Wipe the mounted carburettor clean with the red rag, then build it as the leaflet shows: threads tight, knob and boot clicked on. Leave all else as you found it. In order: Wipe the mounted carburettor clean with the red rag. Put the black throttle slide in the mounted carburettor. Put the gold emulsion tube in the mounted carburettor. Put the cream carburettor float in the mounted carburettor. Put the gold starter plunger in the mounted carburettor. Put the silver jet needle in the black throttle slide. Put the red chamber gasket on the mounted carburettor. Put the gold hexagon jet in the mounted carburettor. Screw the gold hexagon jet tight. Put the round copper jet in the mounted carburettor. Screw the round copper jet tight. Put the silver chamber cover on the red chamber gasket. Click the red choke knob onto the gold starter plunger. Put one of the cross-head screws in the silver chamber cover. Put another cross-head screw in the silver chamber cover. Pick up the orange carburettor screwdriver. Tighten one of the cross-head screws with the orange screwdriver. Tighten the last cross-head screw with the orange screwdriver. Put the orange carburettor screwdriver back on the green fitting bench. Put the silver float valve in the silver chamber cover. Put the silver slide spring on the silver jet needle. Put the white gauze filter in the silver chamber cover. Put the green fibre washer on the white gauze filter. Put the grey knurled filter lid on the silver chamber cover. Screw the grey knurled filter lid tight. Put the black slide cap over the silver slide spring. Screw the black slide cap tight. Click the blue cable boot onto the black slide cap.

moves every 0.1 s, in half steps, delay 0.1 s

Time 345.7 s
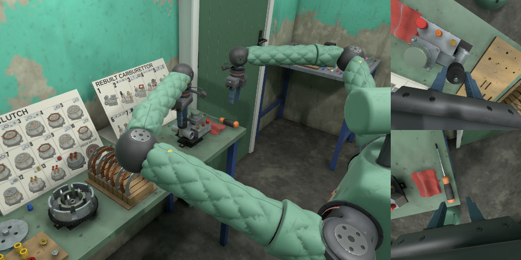C531 R549667593500600500562500579046e676612595 L490671545500600500442500419040e467621420

L501498496500612500500
L501498496500612500500
L501498496500612500500
L501498496500612500500e500524514
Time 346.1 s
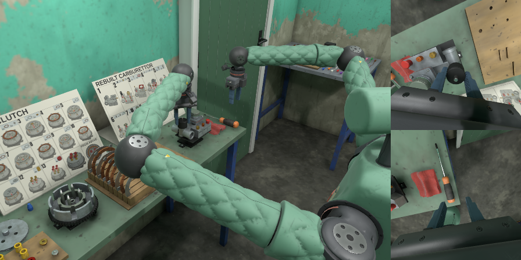C531 R549667593500600500562500579046e676612595 L490671545500600500401500488040e466627421

L501498496500614500500
L499498496500612500500
L499498496500612500500
L499498496500610500500
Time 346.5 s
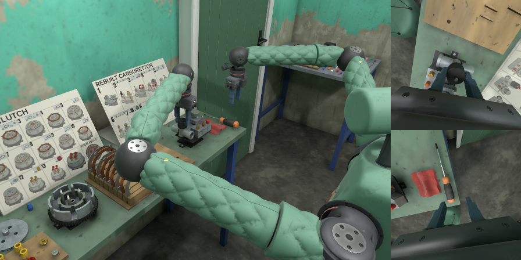C531 R549667593500600500562500579046e676612594 L490671545500600500425500566040e465630422

L499498496500612500500
L499498496500614500500e502518514
L499498496500610500500
L499498496500612500500
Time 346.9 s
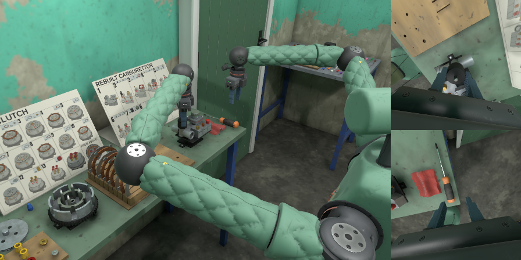C531 R549667593500600500562500579046e676612594 L490671545500600500500500600040e465633422

L499498496500610500500
L499498496500614500500
L499498496500612500500
L499498496500610500500
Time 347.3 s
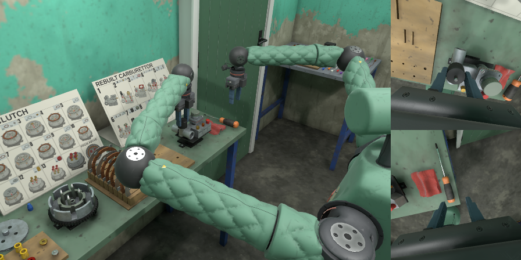C531 R549667593500600500562500579046e676612594 L490671545500600500573500568040e465637423

L500498498500614500500e505510515
L500498498500606500500
L500498498500564500500
hold
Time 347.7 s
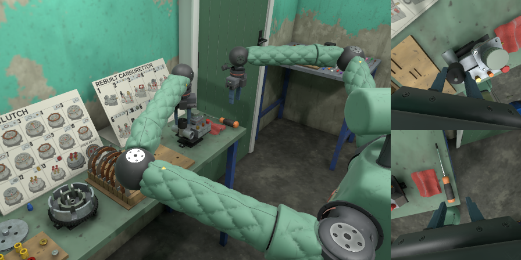C531 R549667593500600500562500579046e676612594 L490671545500600500600500504040e465638423

hold
hold
L499498496500500500510
L500498498500500500508
hold
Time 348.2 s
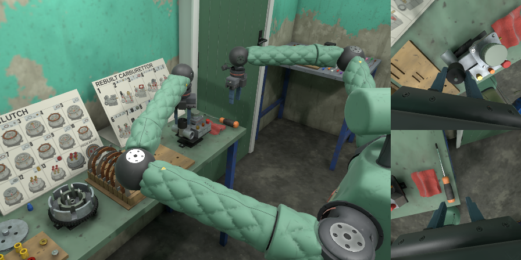C531 R549667593500600500562500579046e676612594 L489671545500600500600500502050e464638423

hold
L501496496500474500500
L501496496500430500500
L502496498500402500500
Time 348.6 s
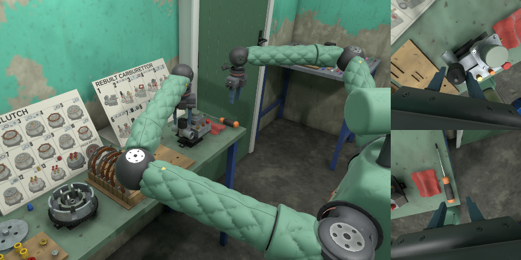C531 R549667593500600500562500579046e676612594 L489671545500600500599500517048e465637423

L502496498500390500500
L502498498500388500500
L499496496500390500500
L499496496500392500500
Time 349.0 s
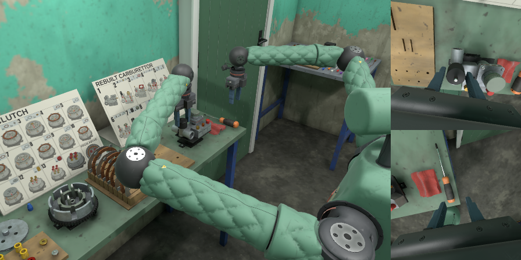C531 R549667593500600500562500579046e676612594 L490671545500600500555500584048e465635423

L501496496502390500500e503492508
L502498498500390502500
L500496498500388500500
L502496498502390500500
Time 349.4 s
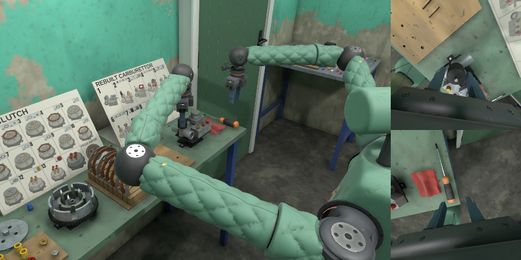C531 R549667593500600500562500579046e676612595 L490671545500600500475500597048e465632422

L499496496500390500500
L501498496500390500500e508486511
L502498498500390500500
L502496498500388500500
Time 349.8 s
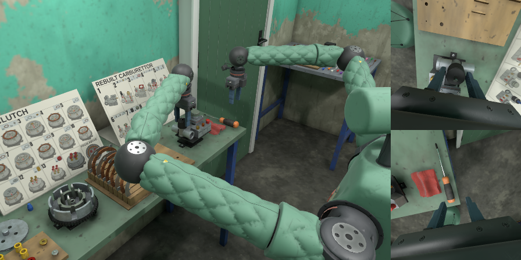C531 R549667593500600500562500579046e676612594 L490671545500600500412500547048e466628421

L500496498500392500500
L499496496500390502500
L499496496500388502500
L502496498502392500500
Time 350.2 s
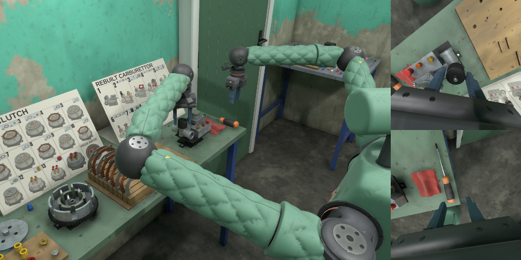C531 R549667593500600500562500579046e676612594 L490671545500600499406499467048e466625421

L502496498502390500500
L499498496500392500500e508484511
L500498498500392500500
L502496498500390500500
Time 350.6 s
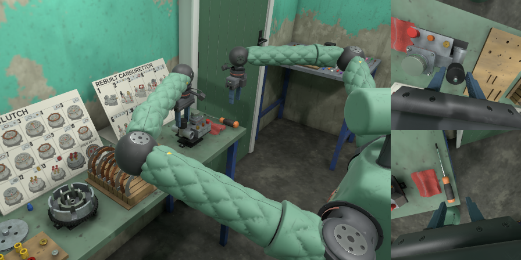C531 R549667593500600500562500579046e676612595 L489671545500600500461500408048e467620420

L502496498500390500500
L500496498500390500500
L501496496500408500460
L501496496500450500460
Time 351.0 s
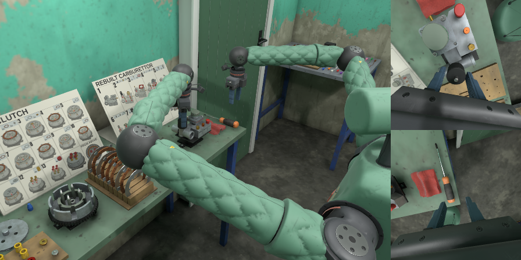C531 R549667593500600500562500579046e676612595 L490671545500600500540500408048e469616420

L500498498500484500460
L502498498500498500460
hold
hold
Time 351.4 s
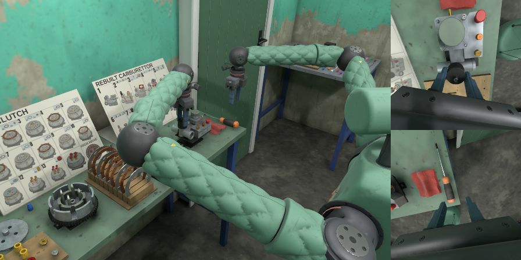C531 R549667593500600500562500579046e676612595 L490671545500600500553500415040e469615420

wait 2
L502498498500524500500e502510512
L502498498500552500500
L502498498500578500500
L501498496500598500500
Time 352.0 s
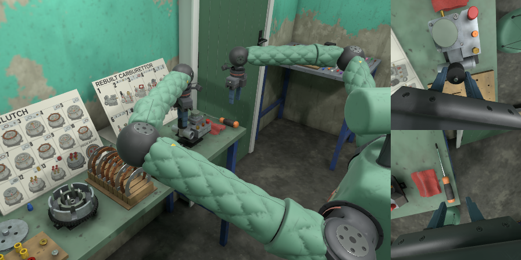C531 R549667593500600500562500579046e676612595 L490671545500600500529500404040e468617420

L501498496500610500500
L501498496500612500500
L501498496500612500500
L501498496500612500500e498528514
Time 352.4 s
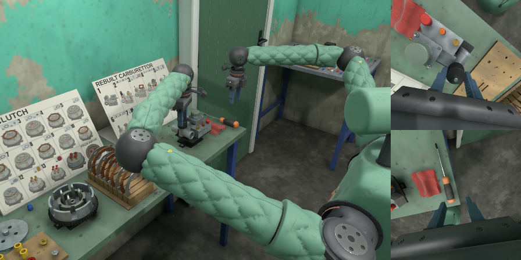C531 R549667593500600500562500579046e676612594 L490671545500600500451500413040e467623420

L501498496500610500500
L501498496500610500500
L501498496500614500500
L501498496500612500500
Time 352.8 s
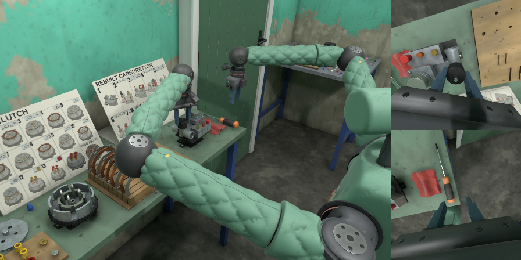C531 R549667593500600500562500579046e676612594 L490671545500600500403500477040e466627421

L501498496500612500500
L499498496500612500500e500522514
L499498496500610500500
L499498496500610500500
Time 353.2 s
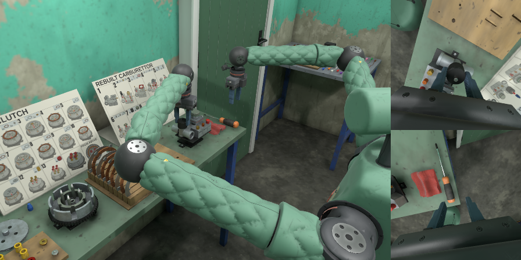C531 R549667593500600500562500579046e676612595 L490671545500600500418500558040e465630421

L499498496500612500500
L499498496500612500500
L499498496500610500500
L499498496500612500500
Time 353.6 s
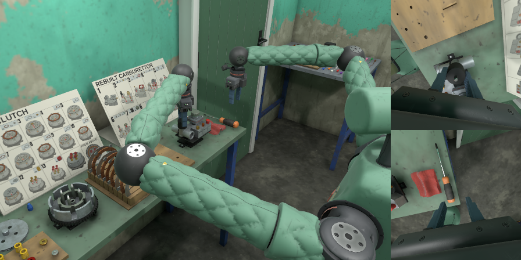C531 R549667593500600500562500579046e676612595 L490671545500600500487500599040e465634422

L499498496500612502500e505512515
L499498496500604500500
L501498496500568500500
L501498496500526500500
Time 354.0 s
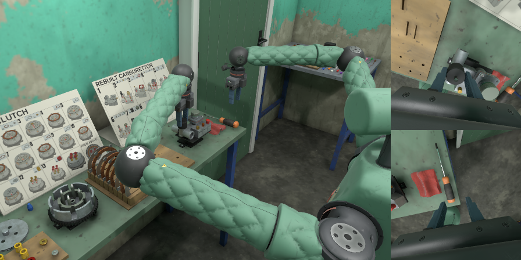C531 R549667593500600500562500579046e676612594 L490671545500600500559500581041e465636422

hold
hold
L501498496500504500510
L501498496500504500508
hold
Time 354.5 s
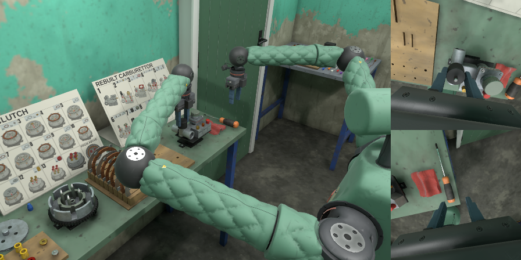C531 R549667593500600500562500579046e676612594 L490671545500600500562500578044e465636422

hold
hold
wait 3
L502496498
hold
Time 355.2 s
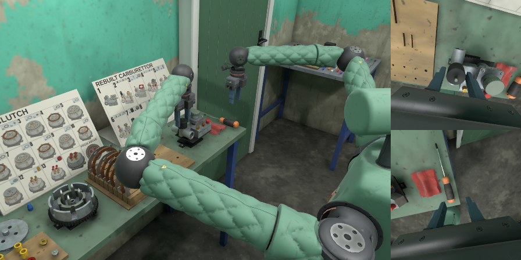C531 R549667593500600500562500579046e676612594 L490671545500600500564500577048e465636422

L502496498
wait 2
L502468498
L502438498
L499418496
L494414491e516444507
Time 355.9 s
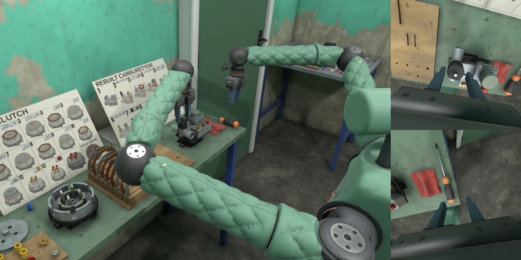C531 R549667593500600500562500579046e676612594 L490663545500600500564500577048e466631423

L473418474e509432484
L450434456500500500477e498454466
L429466442
L419494433
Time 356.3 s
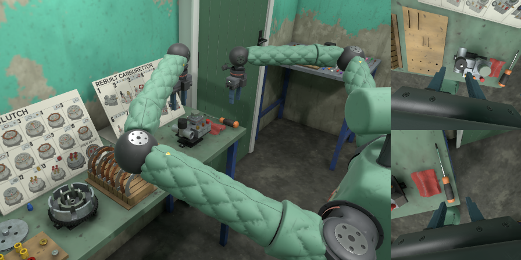C531 R549667593500600500562500579046e676612594 L483648539500600500564500577046e465620414

L416510429
L416510429
L418508429
L421508431
